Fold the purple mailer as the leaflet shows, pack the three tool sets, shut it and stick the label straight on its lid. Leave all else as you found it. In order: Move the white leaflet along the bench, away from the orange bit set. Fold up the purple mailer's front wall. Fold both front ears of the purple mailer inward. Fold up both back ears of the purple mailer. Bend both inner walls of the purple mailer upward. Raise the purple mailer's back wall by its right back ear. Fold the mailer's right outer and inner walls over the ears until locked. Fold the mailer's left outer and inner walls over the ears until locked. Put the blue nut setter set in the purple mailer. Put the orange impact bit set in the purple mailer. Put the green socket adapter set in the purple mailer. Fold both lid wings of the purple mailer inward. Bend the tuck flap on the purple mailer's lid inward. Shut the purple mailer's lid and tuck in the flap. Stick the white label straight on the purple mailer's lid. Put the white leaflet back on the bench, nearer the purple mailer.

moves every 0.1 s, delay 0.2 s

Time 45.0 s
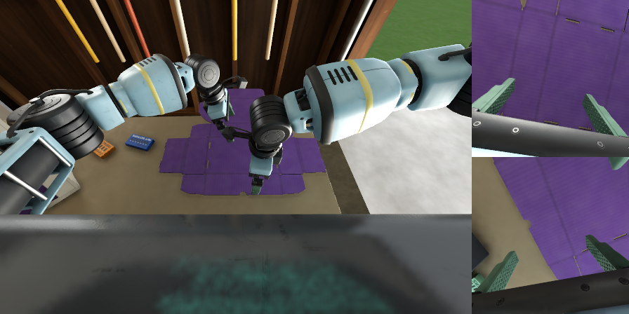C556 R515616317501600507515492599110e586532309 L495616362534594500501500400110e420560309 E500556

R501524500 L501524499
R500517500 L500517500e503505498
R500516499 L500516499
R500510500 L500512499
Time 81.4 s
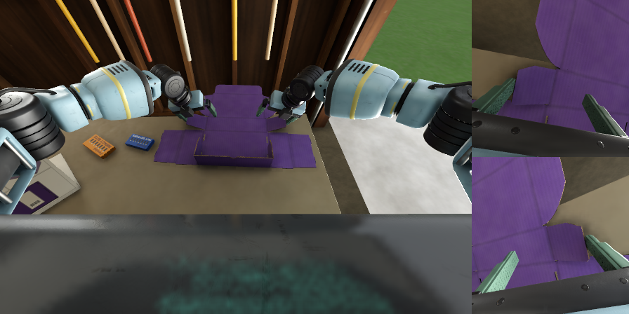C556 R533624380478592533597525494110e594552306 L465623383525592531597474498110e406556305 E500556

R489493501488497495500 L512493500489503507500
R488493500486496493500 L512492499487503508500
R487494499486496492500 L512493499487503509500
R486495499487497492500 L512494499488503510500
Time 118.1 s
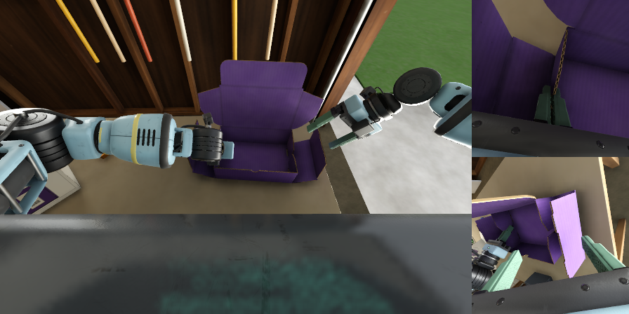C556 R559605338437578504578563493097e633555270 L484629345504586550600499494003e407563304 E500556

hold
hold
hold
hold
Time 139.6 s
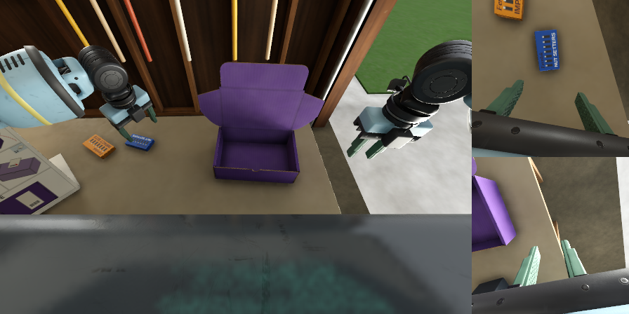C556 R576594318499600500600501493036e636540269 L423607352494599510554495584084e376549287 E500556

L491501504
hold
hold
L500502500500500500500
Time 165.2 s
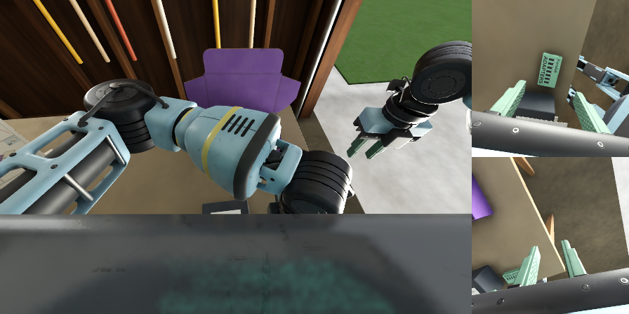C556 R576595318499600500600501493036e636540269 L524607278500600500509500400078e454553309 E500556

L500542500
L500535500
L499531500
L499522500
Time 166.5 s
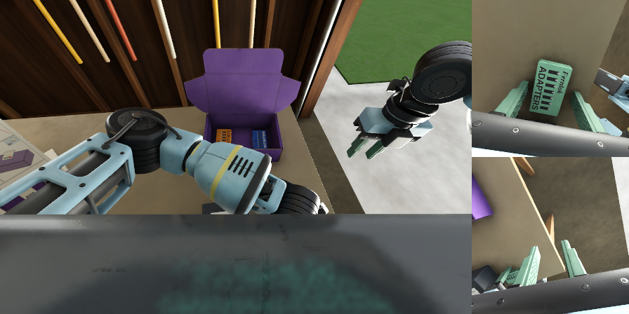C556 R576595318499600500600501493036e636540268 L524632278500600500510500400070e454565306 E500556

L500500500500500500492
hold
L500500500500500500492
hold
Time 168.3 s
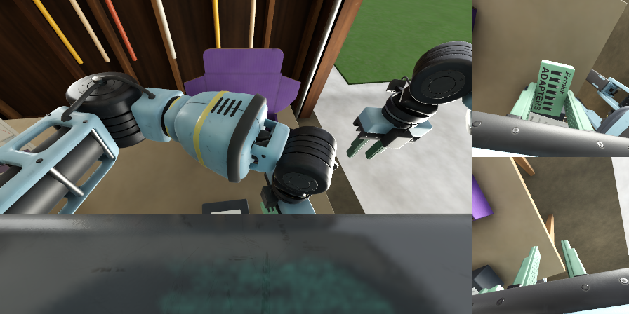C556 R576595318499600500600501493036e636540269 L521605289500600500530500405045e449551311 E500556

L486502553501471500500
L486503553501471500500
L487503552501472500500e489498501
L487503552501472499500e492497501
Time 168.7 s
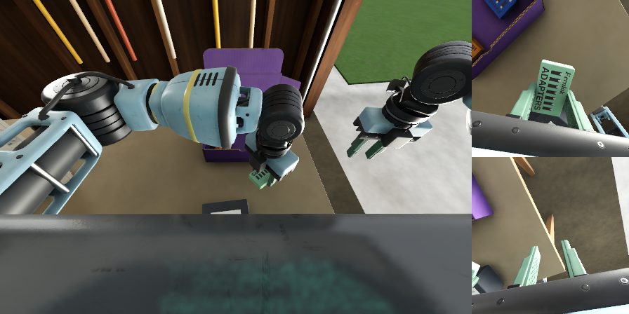C556 R576595318499600500600501493036e636540269 L516605309500600500563500423045e439551311 E500556

L486502553501471499500e496498500
L486502553501472500500
L486502553501472500500
L487503551501472500500
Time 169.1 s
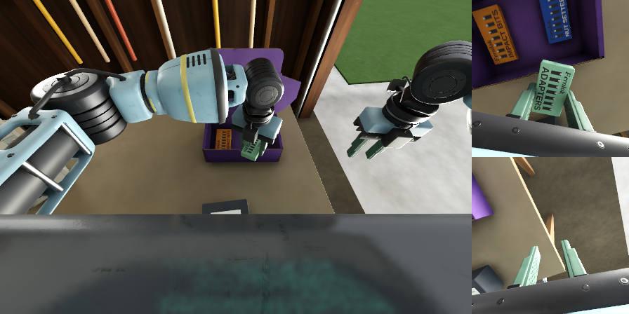C556 R576594318499600500600501493036e636540269 L510607334500600500592500461045e436551312 E500556

L488502548501473500500
L492501530501483500500
L497500511
hold
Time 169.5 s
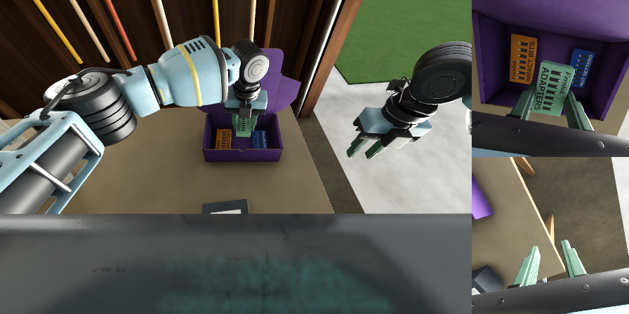C556 R576595318499600500600501493036e636540269 L504608355500600500600500500045e440551311 E500556

hold
hold
L501521500e502508500
L501542500e504519498
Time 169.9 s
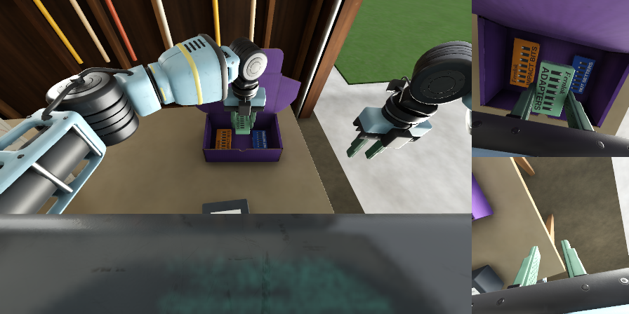C556 R576595318499600500600501493036e636540269 L504608356500600500600500501045e441551311 E500556

L501549499e505524496
L500540500e506520495
L500531499500501500500
L500522499
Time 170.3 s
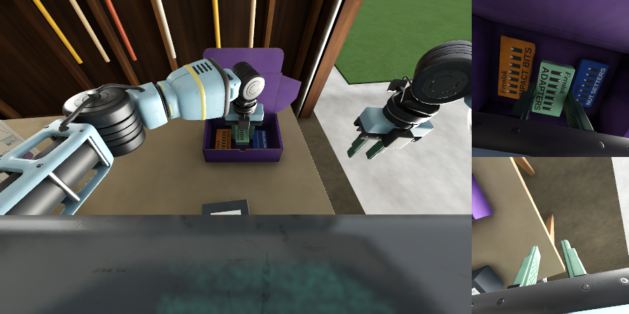C556 R576594317499600500600501493036e636540268 L504624355500600500600500501045e443557310 E500556

L500512500
hold
hold
L500500500501500500510
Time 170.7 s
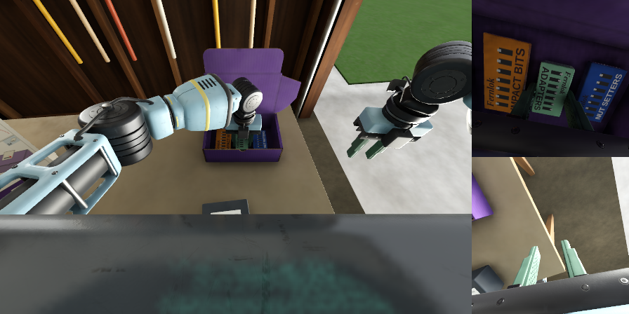C556 R576594318499600500600501493036e636540268 L504632355500600500600500501045e445563309 E500556

L500500500500500500508
hold
hold
hold
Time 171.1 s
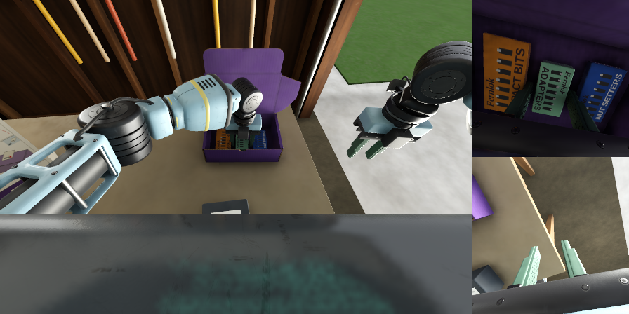C556 R576595318499600500600501493036e636540269 L504632356500600500600500501053e444563309 E500556

hold
R493492515500481500520 L500479500500500500503
R485483529501461500500 L500457500
R481479536501453500500 L498447502
R482480535501453499500e477491532 L494451500500502500500e488473506
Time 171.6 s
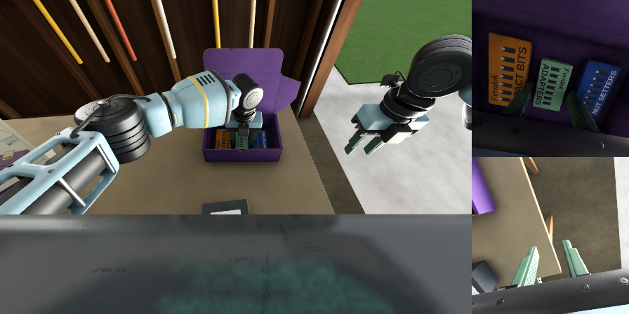C556 R574592322499600500599501512047e634540271 L504626355500600500600500501056e444562309 E500556

R482479536502453500500e476489530 L485454499500512500500e479473505
R482479535502453500500e475490528 L473459499499524500500
R482480535502453500500e473492527 L463467499499532500500
R482481535502454500500e472492526 L458472498499536501500
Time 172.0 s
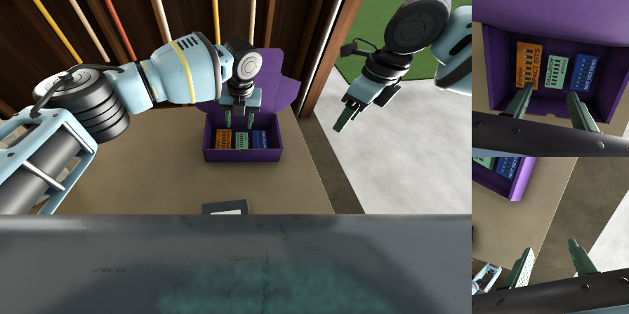C556 R566583337499600500569501573056e624536284 L499605355500600501599500488056e437550312 E500556

R480483536502459502500e470493525 L456473498499537501500
R476486538502465505500e468496524 L456474498499537501500
R470489542503479512500e468500522 L456471498499537501500
R466495545502492517500e468506520 L457473498499537501500
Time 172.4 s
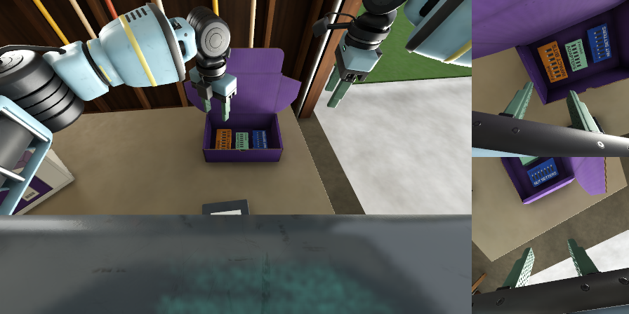C556 R558576352497600499512501599056e612533295 L482592354500600500580500439056e421543311 E500556

R472501546501499515500e464507520 L459475498499535501500
R480504546501501510500e459504519 L461477499499533500500
R488504533501501506500 L467476505500533498500
R495503513 L476479513500531495500
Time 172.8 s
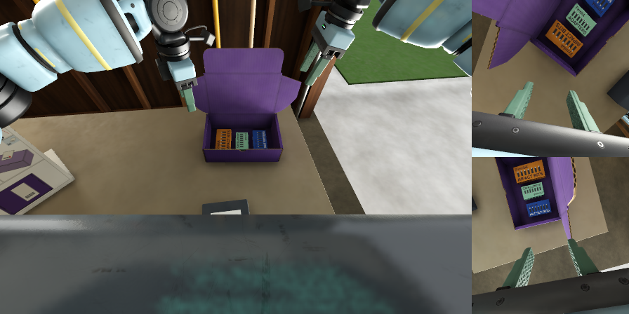C556 R545574371477597499499501600056e597534305 L463581353500600500538500407056e405538306 E500556

L497483524501522489500
L520491535501510483500
R502501501 L526500540500503485500
L520504542500500491500
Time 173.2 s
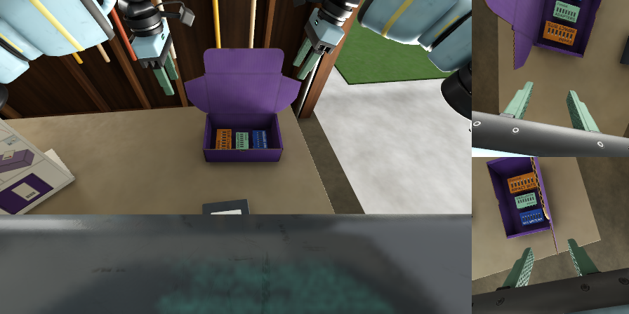C556 R543575377474597500499500600056e589534309 L458573361513599500501500400056e400535304 E500556

L512505535501499496500
L506503519
hold
hold
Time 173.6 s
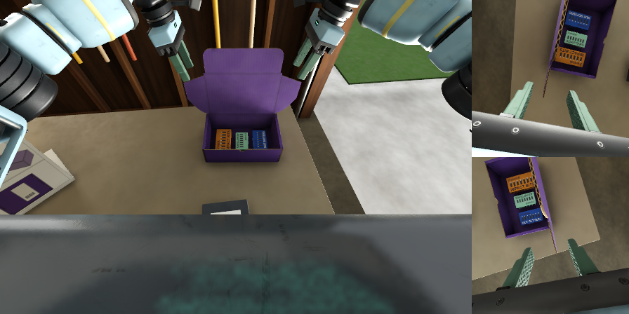C556 R543575377474597500500500600056e589534308 L465574376526597499500499400056e415537309 E500556

L500500500500500500500
L500500500
hold
hold
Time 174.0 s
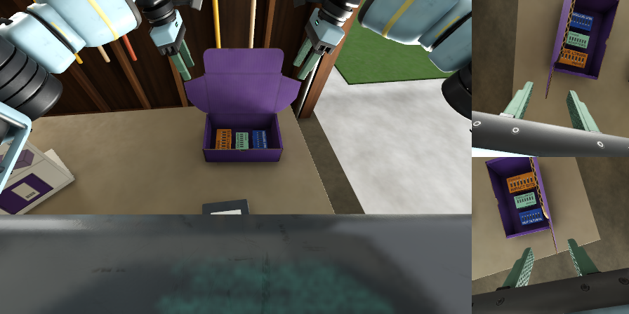C556 R543575377474597500500500600056e589534308 L465574377526597500500500400056e417537310 E500556

R498505500 L501505500
R497510500 L502511500
R495518500 L505518500
R494523500 L506522500
R493525500 L507525500
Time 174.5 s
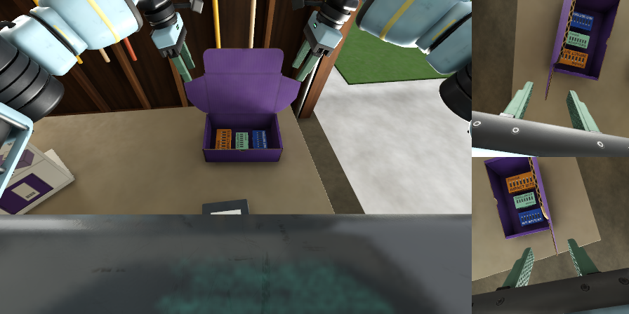C556 R543577377474597500500500600056e589536309 L466576377526597500500500400056e417538310 E500556

R494523500 L506524500e501509500
R496514500 L504515500
hold
R500500500
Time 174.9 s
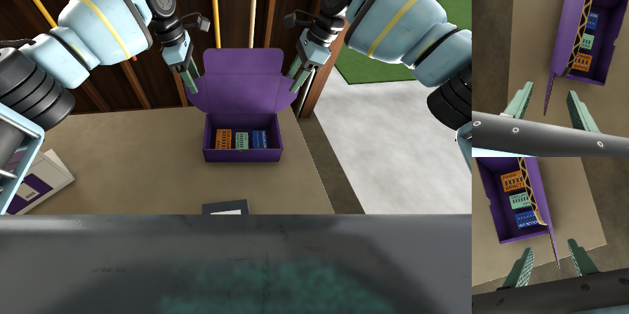C556 R540586377474597500499500600056e588541309 L468585377526597500501500400056e417543310 E500556

hold
hold
L500500500
R500500500500500500460 L500500500500500500460
R500500500500500500460 L500500500500500500460
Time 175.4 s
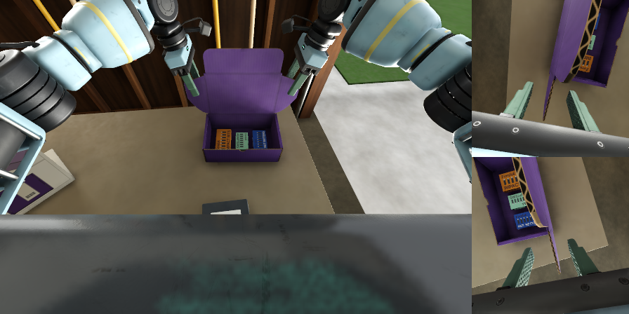C556 R540588377474597500499500600056e588542309 L469588377526597500501500400056e417543310 E500556

R500500500500500500460 L500500500500500500460
R500500500500500500464 L500500500500500500467
hold
hold
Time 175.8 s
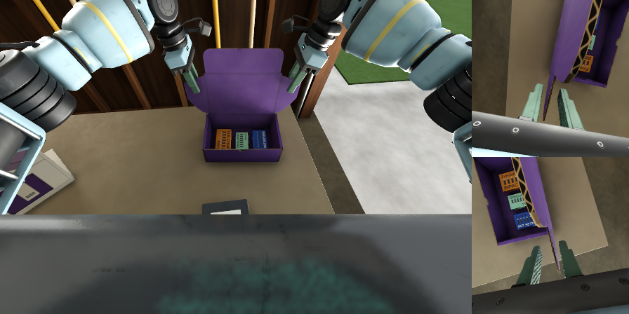C556 R540588377474597500499500600022e588542309 L469588377526597500501500400019e417543310 E500556

hold
hold
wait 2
R499500497500511500500 L500500497501489500500
R499500494499523500500 L501500495501477499500
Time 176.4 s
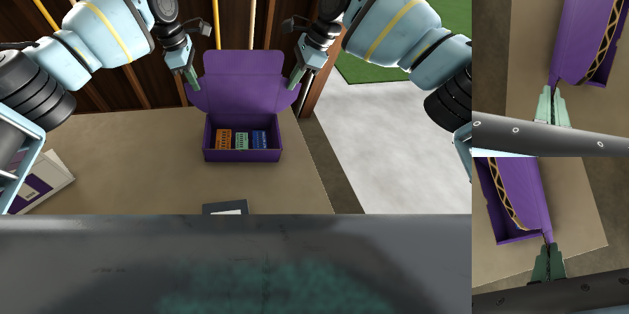C556 R540588377474597500500500600002e588542309 L469588377526597500501499400002e417543310 E500556

R498500493499528500500e518497493 L502500494501472499500
R498500493499528500500 L503500494501472499500
R497500494499528500500 L504500494501473499500
R496500493499528500500 L504500494501472499500e489497496
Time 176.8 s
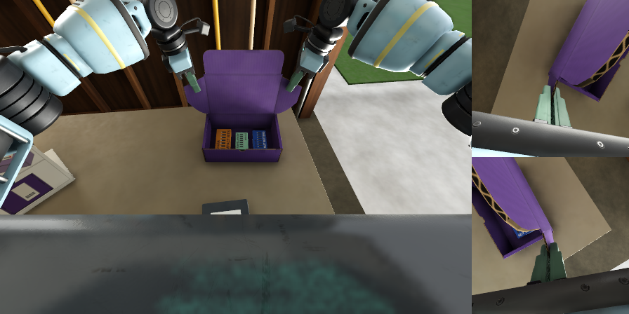C556 R539588375475596509531499595002e594541307 L469587375524597508532500405002e412544308 E500556

R496500493499528500500 L505500493502472499500
R495500492500528500500 L506500492503472499500
R495501492500528501500 L506500492504473499500
R495501492501528501500 L507500493505473498500
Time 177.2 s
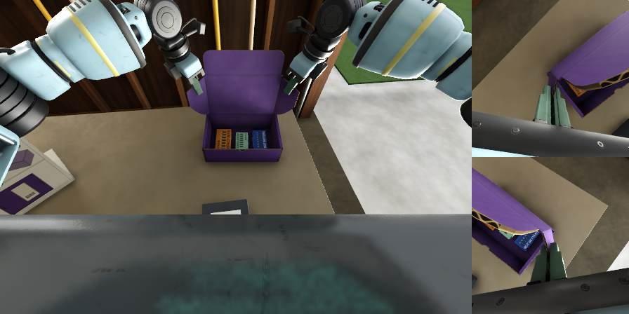C556 R538588372481596520567498575002e599540304 L470588372519596518568501426003e407543307 E500556

R494501492502528502500 L508500493506473498500
R494502492503527502500e499496500 L508501493507473497500e500498500
R494503491504527503500e499496500 L508502492508473497500e500498500
R493504490506526504500 L508503491510474496500
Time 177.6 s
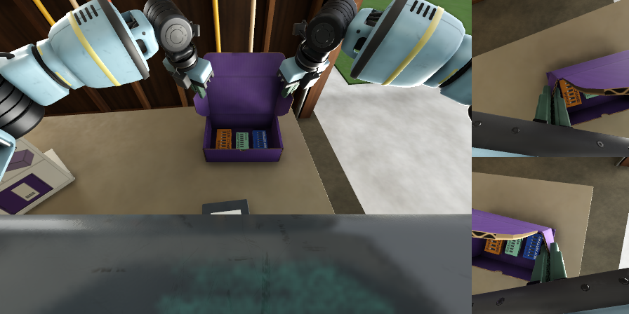C556 R536589369489594532591496541002e601540303 L473588369511595530591502459003e405544306 E500556

R494507488510524504500 L507505489513477496500
R495509486513521504500 L506507486516480496500
R497513483518514504500 L505511483520487497500
R499517481522507502500 L503514480524494498500
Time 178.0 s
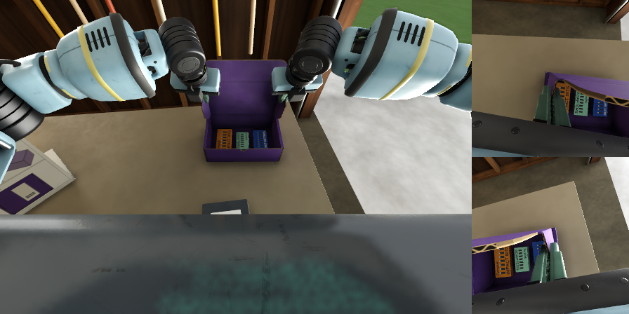C556 R533590365499587549600498505002e602540303 L475590364502588547600501496003e405545306 E500556

R501521481525503500500 L502518480526499499500e491520494
R501523483525501499500 L502520481526501500500e496523495
R502525486526500498500 L502522483527501501500e501528495
R502526488526499498500 L502523485527502501500e504531495
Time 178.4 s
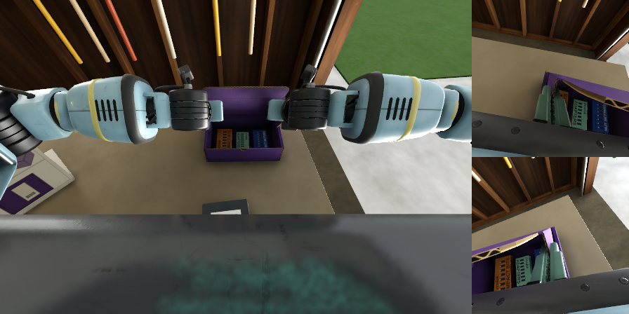C556 R533596357501565576600503496002e606547300 L476596357498565576600497505003e401552304 E500556

R501527491527500498500 L502524488527502501500e508533494
R501526492525501498500 L502524489525502500500e510532494
R500517495516501498500 L502515493516502499500
L502506496
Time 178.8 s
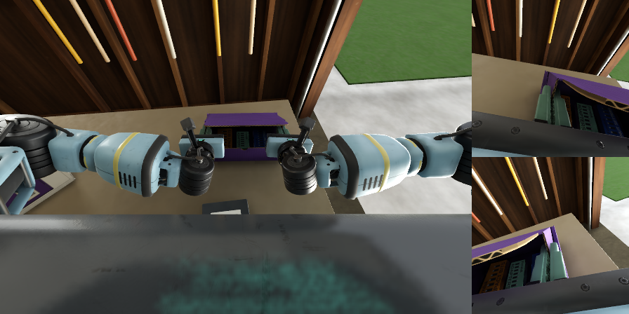C556 R533605352500534594600504499002e606562298 L476604352498534594600498503003e403565302 E500556

hold
hold
R502494484497501499514 L498494482497502499514
R505487469493500500500 L493489469493502498500
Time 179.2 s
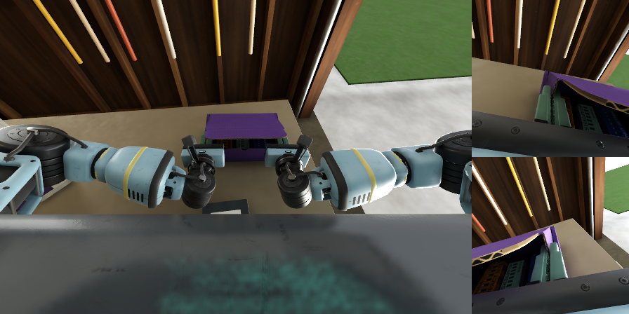C556 R533609350500521598600504500002e604568297 L475608350498521598600497503003e405570301 E500556

R510483474484499501500e525491486 L486488477484503496500e471482493
R513483487475498503500e532488480 L482491494475504494500e461476487
R513482495470497505500e532487478 L480491503471505493500e456482478
R513482496471496506500e526487480 L480492504471505493500e460491474
